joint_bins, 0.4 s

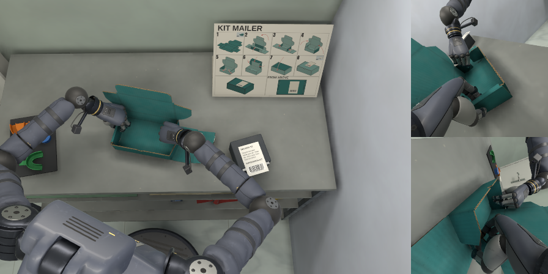R joints 51 27 -75 91 57 -42 -49, 548 10 30, 53 3 -85, -14 99 -5, 0, tips 21 36 105, 19 49 109, 7 45 63, -10 43 56, -22 42 50. L joints 38 45 -46 86 89 -69 -63, 513 208 40, 3 -2 -100, -10 99 -2, 3, tips 15 -34 124, 22 -52 124, 5 -52 124, -10 -42 58, -22 -40 57. Torso joints 774. Base. Camera 80 -228 1314, 35 9 -93, 26 -96 1

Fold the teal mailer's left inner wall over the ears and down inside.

131 131 130 119 175 134 92 0 128 113 138 124 145 143 128 128 128 128 128 128 128 128 128 128 128 128 129 128 127 128 0 128 127 128 128 128 128 128 129 128 128 128 127 128 128 126 128 128 128 128
